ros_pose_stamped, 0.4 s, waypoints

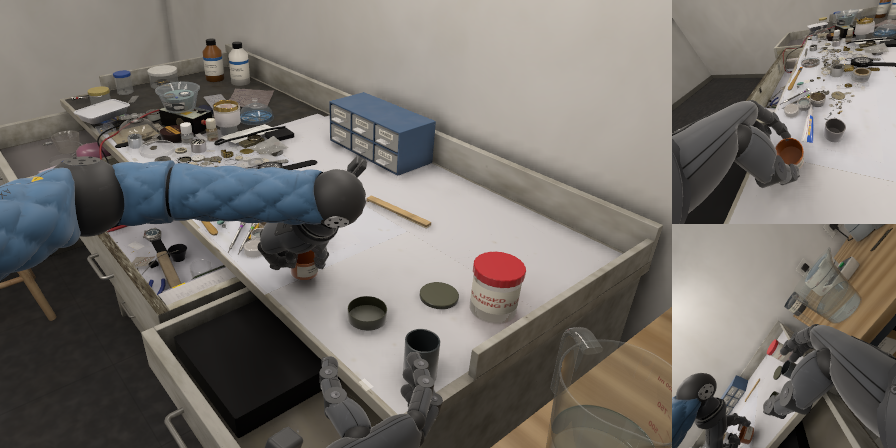R 501 118 116, 54 84 0, 84 -53 -13, 72, tips 17 2 124, 28 91 125, 6 90 124, -17 91 121. L 614 426 43, 37 19 -91, 56 -83 5, 25, tips 16 -16 124, 26 -71 125, 6 -44 71, -13 -40 63. Camera 207 -216 567, 51 68 -52, 80 -60 -1
right_pose: {position: {x: 0.5012, y: 0.1176, z: 0.1160}, orientation: {x: -0.641, y: -0.297, z: -0.597, w: 0.381}}
right_gripper: {position: 0.0719}
right_thumb: {thumb_x: 0.0167, thumb_y: 0.0022, thumb_z: 0.1237}
right_index: {index_x: 0.0276, index_y: 0.0908, index_z: 0.1246}
right_middle: {middle_x: 0.0056, middle_y: 0.0903, middle_z: 0.1240}
right_ring: {ring_x: -0.0166, ring_y: 0.0913, ring_z: 0.1212}
left_pose: {position: {x: 0.6144, y: 0.4263, z: 0.0426}, orientation: {x: -0.933, y: -0.289, z: -0.211, w: 0.038}}
left_gripper: {position: 0.0246}
left_thumb: {thumb_x: 0.0160, thumb_y: -0.0163, thumb_z: 0.1235}
left_index: {index_x: 0.0257, index_y: -0.0706, index_z: 0.1247}
left_middle: {middle_x: 0.0056, middle_y: -0.0441, middle_z: 0.0709}
left_ring: {ring_x: -0.0132, ring_y: -0.0402, ring_z: 0.0630}

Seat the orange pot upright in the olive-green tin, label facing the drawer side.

right_pose: {position: {x: 0.5010, y: 0.1182, z: 0.1160}, orientation: {x: -0.639, y: -0.300, z: -0.597, w: 0.382}}
right_gripper: {position: 0.0731}
right_thumb: {thumb_x: 0.0169, thumb_y: 0.0017, thumb_z: 0.1238}
right_index: {index_x: 0.0279, index_y: 0.0910, index_z: 0.1247}
right_middle: {middle_x: 0.0056, middle_y: 0.0899, middle_z: 0.1240}
right_ring: {ring_x: -0.0163, ring_y: 0.0911, ring_z: 0.1212}
left_pose: {position: {x: 0.6168, y: 0.4124, z: 0.0529}, orientation: {x: -0.961, y: -0.175, z: -0.213, w: 0.013}}
left_gripper: {position: 0.0102}
left_thumb: {thumb_x: 0.0179, thumb_y: -0.0277, thumb_z: 0.1216}
left_index: {index_x: 0.0247, index_y: -0.0596, index_z: 0.1227}
left_middle: {middle_x: 0.0056, middle_y: -0.0441, middle_z: 0.0669}
left_ring: {ring_x: -0.0132, ring_y: -0.0402, ring_z: 0.0589}
